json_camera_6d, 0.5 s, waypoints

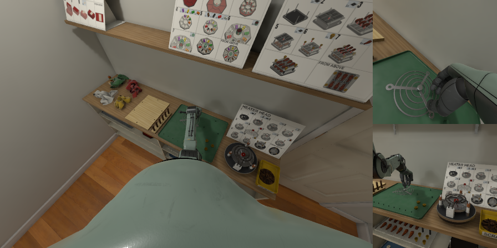R 68 -52 1083, 0 57 82, 37 -76 53, 24, tips 19 35 149, 31 78 150, 8 78 150, -13 48 79. Base. Camera 1807, 0 -56 -83
{"arm": {"position": [0.068, -0.052, 1.083], "rotation": [-0.930, -0.302, 0.210, 0.368, -0.765, 0.529], "gripper": 0.024, "thumb": [0.019, 0.035, 0.149], "index": [0.031, 0.078, 0.150], "middle": [0.008, 0.078, 0.150], "ring": [-0.013, 0.048, 0.079]}, "base": [0.000, 0.000, 0.000]}

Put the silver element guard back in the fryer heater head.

{"arm": {"position": [0.040, -0.075, 1.118], "rotation": [-0.917, -0.331, 0.222, 0.399, -0.763, 0.509], "gripper": 0.025, "thumb": [0.019, 0.034, 0.149], "index": [0.031, 0.079, 0.150], "middle": [0.008, 0.078, 0.150], "ring": [-0.013, 0.048, 0.079]}, "base": [0.000, 0.000, 0.000]}
